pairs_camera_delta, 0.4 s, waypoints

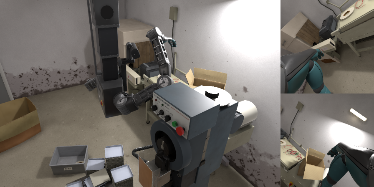R 211 -340 1580, 27 71 66, 71 -61 36, 96, tips 15 -12 123, 21 104 125, 4 106 125, -13 107 122. L -267 -187 2436, -20 79 58, -41 47 -78, 96, tips 15 32 111, 21 -126 111, 4 -126 112, -13 -127 108. Base. Camera 2076, 0 -86 -51

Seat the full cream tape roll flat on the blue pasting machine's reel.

R: position x=+0 y=+0 z=+0 thumb thumb_x=+0 thumb_y=+1 thumb_z=+1 index index_x=+0 index_y=+2 index_z=+0 middle middle_x=+0 middle_y=+0 middle_z=+0 | L: position x=+1 y=+0 z=+0 rotation rx=+0.0 ry=+0.0 rz=+0.0 thumb thumb_x=+0 thumb_y=+0 thumb_z=+0 index index_x=+0 index_y=+0 index_z=+0 middle middle_x=+0 middle_y=+0 middle_z=+0 ring ring_x=+0 ring_y=+0 ring_z=+0 | base forward=+128 left=+18 turn_left=-3.2
